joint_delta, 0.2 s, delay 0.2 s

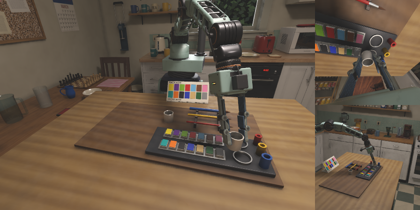R joints -18 63 11 49 -7 45 -7, 753 309 92, 35 21 -92, -52 85 0, 39. Torso joints 435. Base. Camera 1168 230 383, -84 -30 -45, -32 95 -4

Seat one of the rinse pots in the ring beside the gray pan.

R475559495398497533510491 B500500500
